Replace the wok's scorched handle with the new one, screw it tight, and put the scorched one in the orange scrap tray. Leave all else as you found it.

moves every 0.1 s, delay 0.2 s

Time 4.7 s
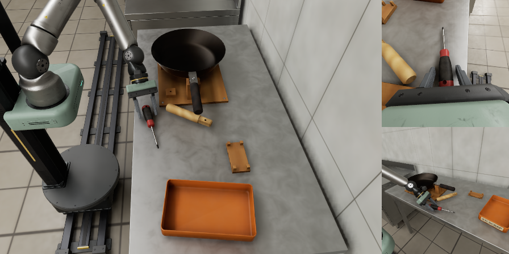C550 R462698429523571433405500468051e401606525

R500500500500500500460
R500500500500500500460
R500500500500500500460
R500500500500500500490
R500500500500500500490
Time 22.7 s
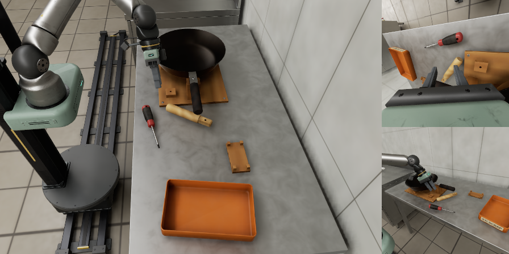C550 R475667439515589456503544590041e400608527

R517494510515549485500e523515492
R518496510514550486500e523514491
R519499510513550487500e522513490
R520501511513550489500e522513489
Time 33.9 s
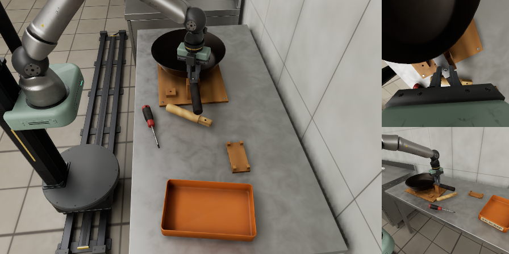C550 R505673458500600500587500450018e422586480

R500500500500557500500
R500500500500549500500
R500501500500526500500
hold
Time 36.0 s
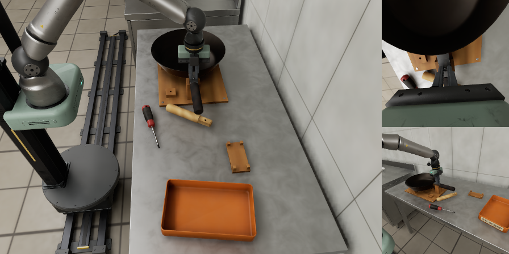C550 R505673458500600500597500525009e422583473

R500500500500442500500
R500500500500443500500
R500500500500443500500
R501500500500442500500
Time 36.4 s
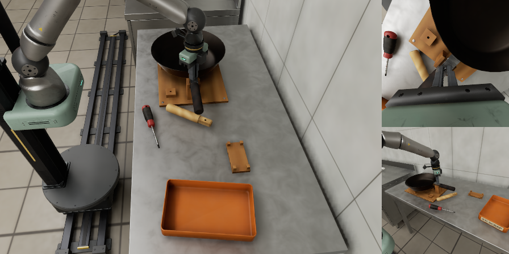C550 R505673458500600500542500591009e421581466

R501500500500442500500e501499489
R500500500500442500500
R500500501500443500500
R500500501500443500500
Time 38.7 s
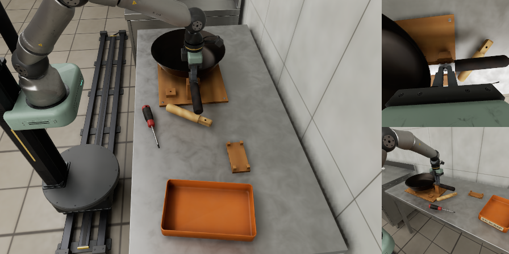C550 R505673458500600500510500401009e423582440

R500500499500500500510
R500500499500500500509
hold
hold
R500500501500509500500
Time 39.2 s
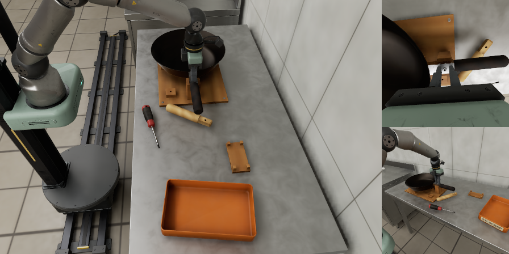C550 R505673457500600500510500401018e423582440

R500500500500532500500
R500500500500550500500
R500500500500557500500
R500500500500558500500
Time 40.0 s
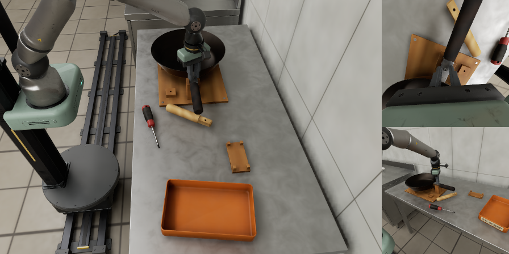C550 R505673457500600500406500466018e422580449

R500500500500558500500
R500500500500558501500
R500500500500558501500
R500501500500557500500
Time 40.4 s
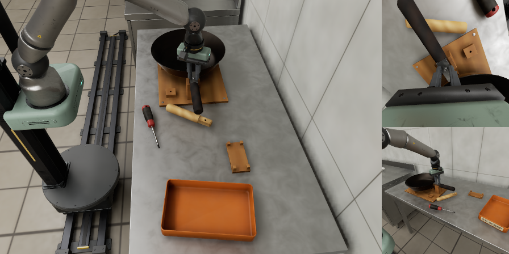C550 R505673457500600500409500542018e421580454

R500501500500557500500
R500500500500558500500
R500500500500558500500
R500500500500557500500
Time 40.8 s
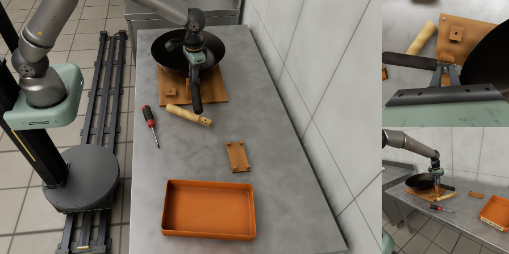C550 R505673457500600500487500599018e422580461

R500500500500557500500e500504518
R500500500500558500500
R500500500500558500500
R500500499500557500500
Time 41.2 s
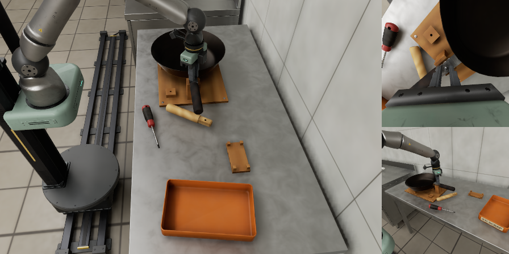C550 R505673458500600500569500572018e421582469

R500500500500557500500
R500500500500558500500
R500500500500558500500
R500500500500557500500
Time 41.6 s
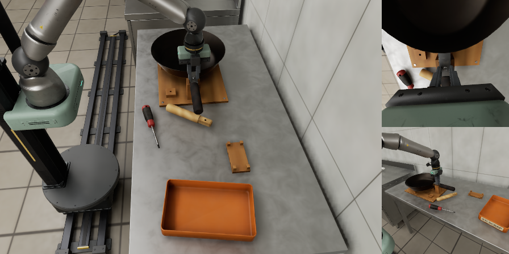C550 R505673457500600500600500504018e422583474

R500500500500557500500
R500501500500558500500
R500500501500558500500e502510519
R500500500500548500500
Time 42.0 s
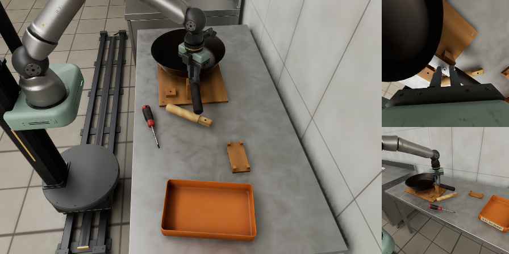C550 R505673457500600500557500418018e423587482

R500500500500525500500
R500500500500507500500
R500500500
hold
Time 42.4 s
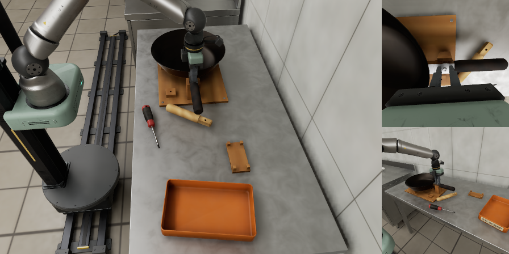C550 R505673457500600500515500401018e423589486

R500500500500500500482
hold
hold
hold
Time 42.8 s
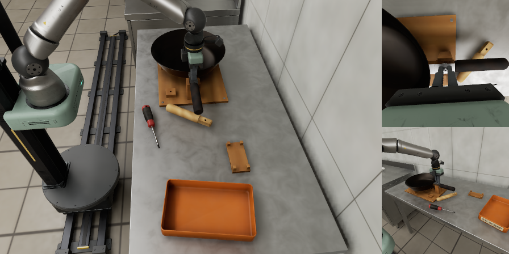C550 R505673458500600500515500401010e423589486

R500500499500490500500
R500500499500468500500
R500500500500450500500
R500500500500443500500
R500501499500442500500
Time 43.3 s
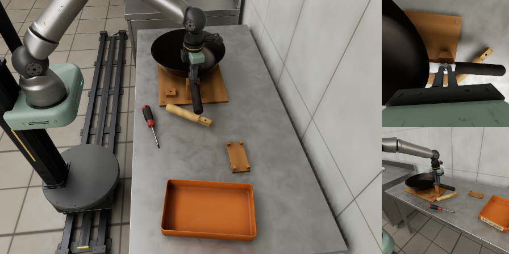C550 R505673458500600500547500412009e423587483

R500501499500443500500
R500500499500443500500
R500500500500442500500
R500500499500442500500
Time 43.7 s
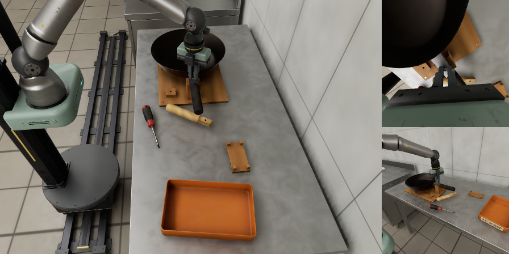C550 R505673458500600500598500480009e422583475

R500500499500443500500
R500500499500443500500e500497488
R500500499500442500500
R500500500500442500500
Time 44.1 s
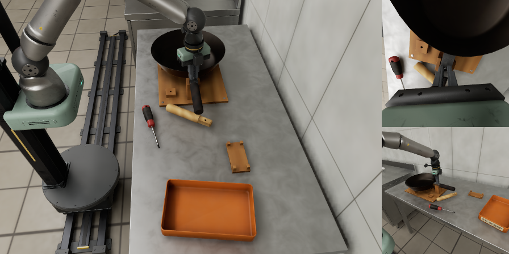C550 R505673458500600500577500564009e421581468

R500500500500443500500
R500500500500443500500
R500500500500442500500
R500500500500442500500
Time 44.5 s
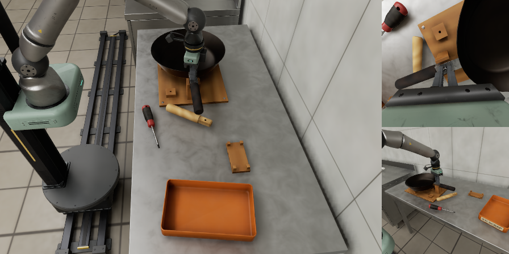C550 R505673457500600500499500600009e421580462

R500500500500443500500
R500500500500443500500
R500500500500442500500
R500500500500442500500
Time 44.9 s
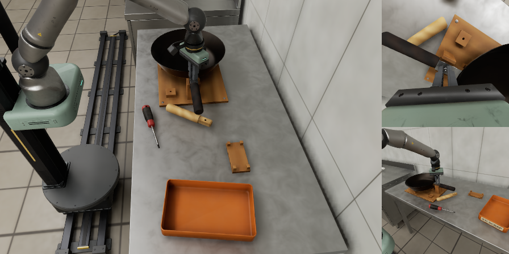C550 R505673457500600500422500562009e422580455

R500500500500442500500
R500500500500443500500
R500500500500443500500
R500500500500442500500
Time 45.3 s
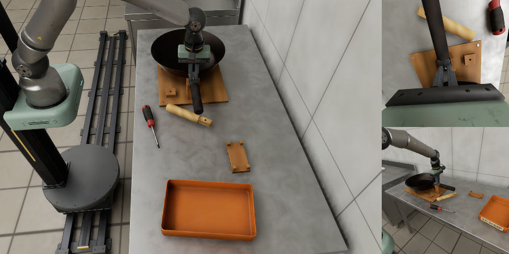C550 R505673457500600500402500478009e422580449

R500500500500442500500e501502489
R500500500500442500500
R499500500500442500500
R499500500500452500500
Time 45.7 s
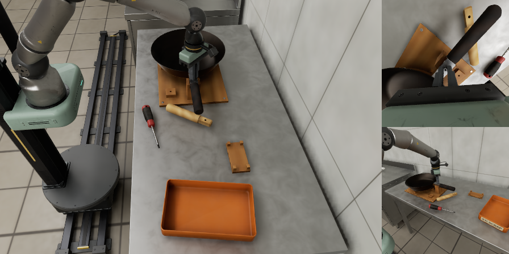C550 R505673457500600500446500416009e422581444

R500500500500475500500
R500500500500493500500
R500500500500499500500
hold
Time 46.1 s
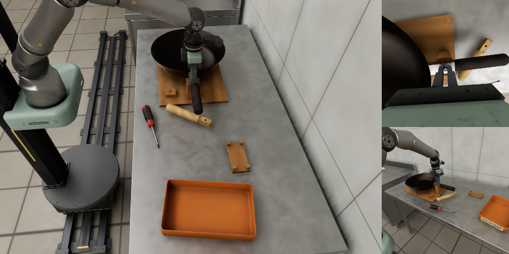C550 R505673457500600500510500401009e422582440

R500500500500500500510
R500500500500500500509
hold
hold
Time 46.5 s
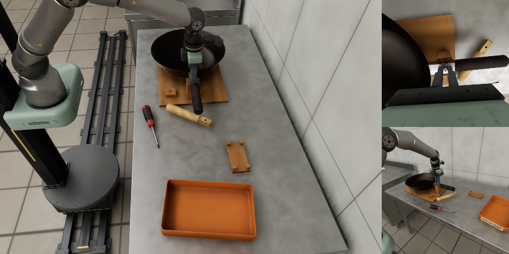C550 R505673457500600500511500401019e422582440

R500500500500510500500
R500501500500532500500
R500500500500550500500
R500500500500557500500
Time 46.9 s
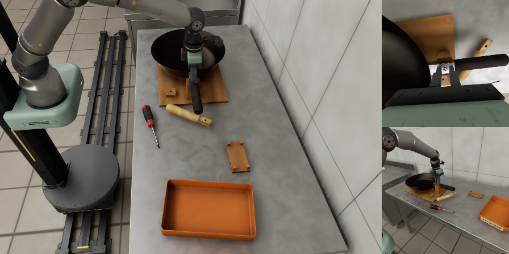C550 R505673457500600500497500400018e422581441

R500500500500558500500
R500500500500557500500
R500500500500558500500
R500500500500558500500
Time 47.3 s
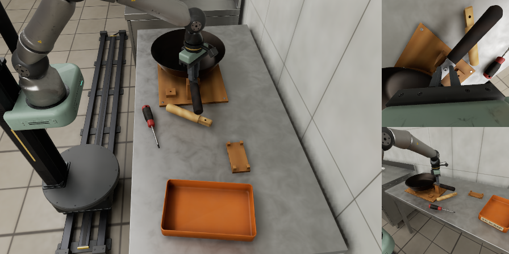C550 R505673457500600500422500437018e422580447

R501500500500558500500
R500500500500558500500
R500500501500557500500
R500500500500557500500
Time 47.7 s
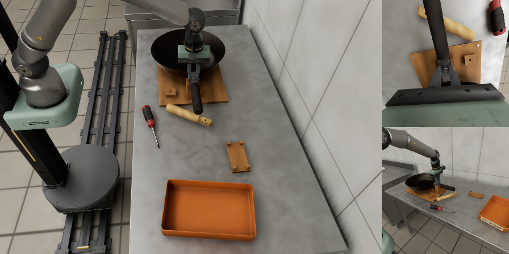C550 R505673457500600500401500510018e422580452

R500500500500558500500
R500501500500558500500
R500501500500558500500
R500500500500557500500
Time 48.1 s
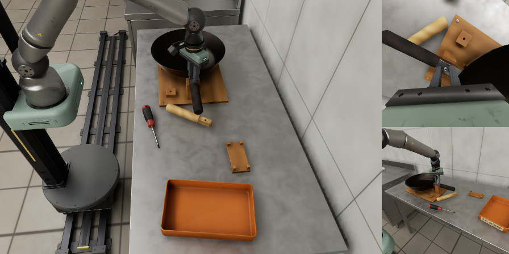C550 R505673457500600500445500584018e421580458

R500500500500557500500
R500500500500558500500
R500500500500558500500
R500500500500557500500
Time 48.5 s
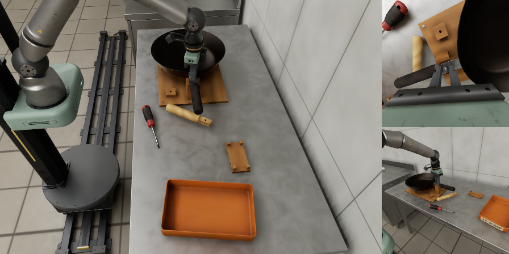C550 R505673457500600500530500595018e421581464

R500500500500557500500
R500500500500558500500
R500500500500558500500
R500501500500558500500
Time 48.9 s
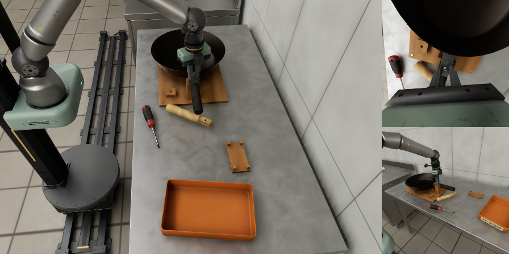C550 R505673457500600500597500526018e422583472

R500501500500557500500
R500500500500557500500
R500500500500558500500e501509519
R500501500500558500500
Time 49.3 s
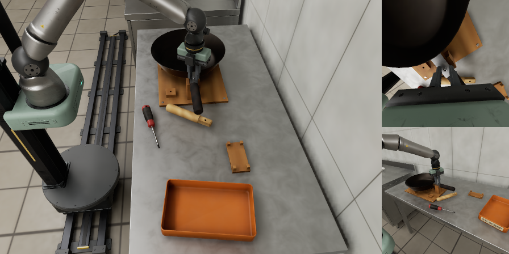C550 R505673457500600500581500441018e423585479

R500500500500548500500
R500500500500526500500
hold
hold
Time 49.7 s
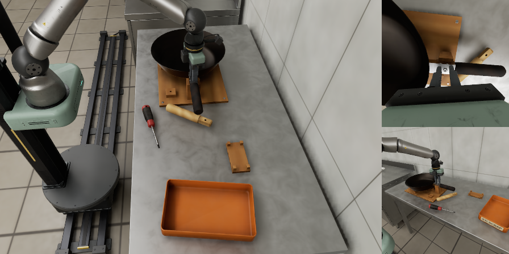C550 R505673457500600501517501402018e423589485

hold
R500500500500500500482
hold
hold
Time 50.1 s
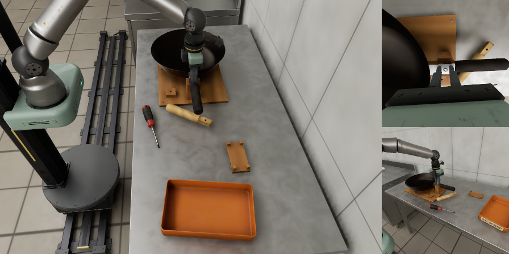C550 R505674458500600500515500401018e423589485

hold
R500500500500490500500
R500500500499468500500
R500500500499450500500
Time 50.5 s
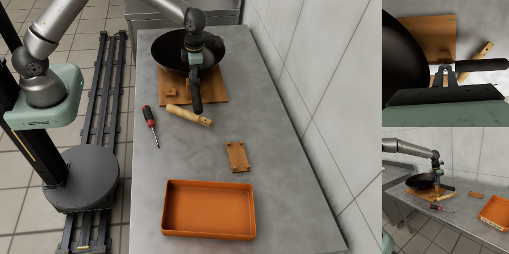C550 R505674458500600500521500402010e423589484

R500500500500443500500
R500500500501442500500
R500500500501442500500
R500500500500443500500
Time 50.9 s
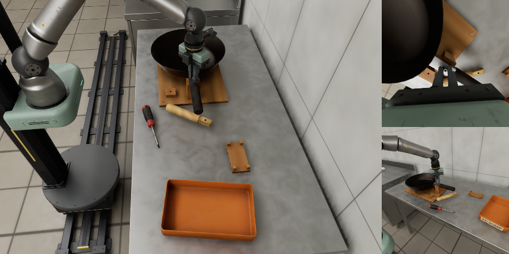C550 R505674458500600500586500449010e422585478

R500500499500443500500
R500500499500442500500
R500500499500442500500
R499500499500442500500
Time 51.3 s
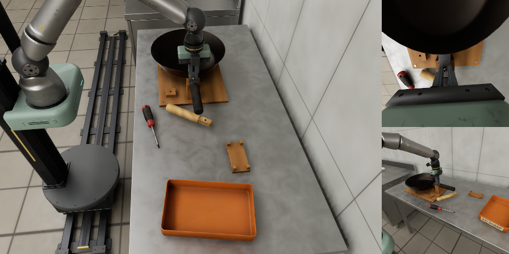C550 R505674458500600500594500535010e422582470

R500500499500443500500
R500500500500443500500e500498489
R500500500500442500500
R500500500500442500500
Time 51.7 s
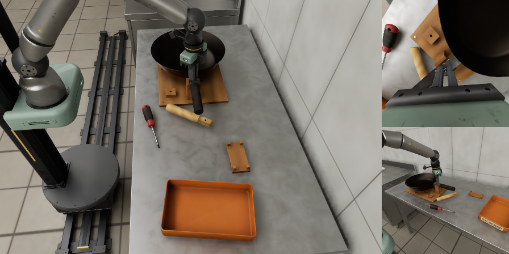C550 R505674458500600500542500591010e421581465

R500500500500442500500
R500500500500442500500
R500500500500443500500
R500500500500443500500
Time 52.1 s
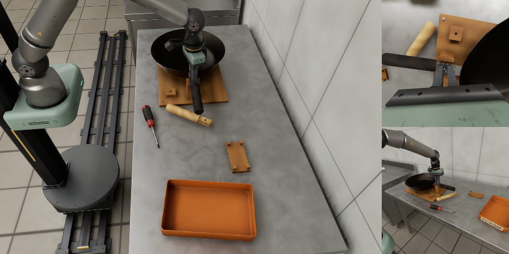C550 R505673457500600500446500584010e421580458

R500500500500442500500
R500500500500442500500
R500500501500443500500
R500500501500443500500
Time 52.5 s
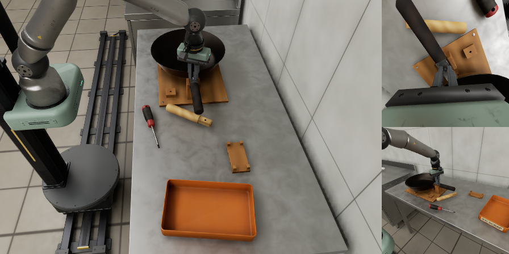C550 R505673457500600500401500511010e422580451

R500499501500442500500
R500499501500442500500
R500499501500442500500
R500499500500443500500
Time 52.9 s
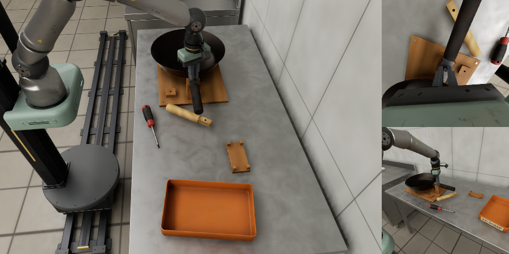C550 R505673457500600500429500430010e422581445

R500500500500443501500
R500499500500452501500
R500498500501474500500e500502489
R499497500
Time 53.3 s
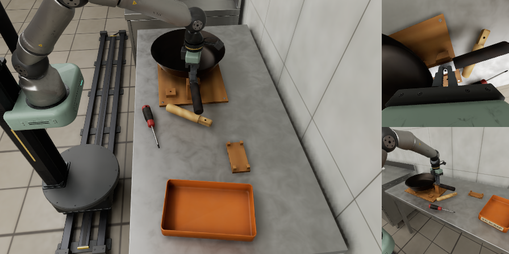C550 R505673457500600499496499400010e423582440

R500498500
hold
hold
R500494500
